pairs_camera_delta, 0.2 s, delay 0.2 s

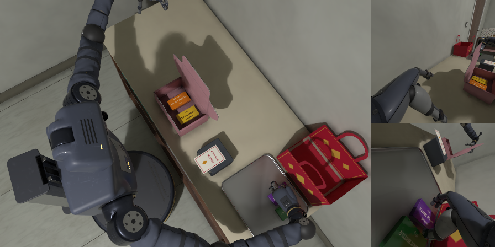R 401 296 1203, 34 0 94, -62 -75 22, 63, tips 15 8 125, 24 85 125, 6 86 126, -10 40 66, -21 39 59. L -144 -498 1248, 17 80 58, -98 9 15, 96, tips 15 12 123, 23 -106 124, 6 -106 125, -10 -40 66, -21 -39 59. Base. Camera 2054, 0 -32 -95

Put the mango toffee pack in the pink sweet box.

R: position x=-2 y=+1 z=+12 grip=-14 thumb thumb_x=+1 thumb_y=+11 thumb_z=+0 index index_x=+0 index_y=-7 index_z=+0 middle middle_x=+0 middle_y=-7 middle_z=-1 ring ring_x=+0 ring_y=+0 ring_z=-1 little little_x=+0 little_y=+0 little_z=-1 | L: position x=+0 y=+0 z=+0 thumb thumb_x=+0 thumb_y=+0 thumb_z=+0 index index_x=+0 index_y=+0 index_z=+0 middle middle_x=+0 middle_y=+0 middle_z=+0 ring ring_x=+0 ring_y=+0 ring_z=+0 little little_x=+0 little_y=+0 little_z=+0 | base forward=+0 left=+0 turn_left=+0.0
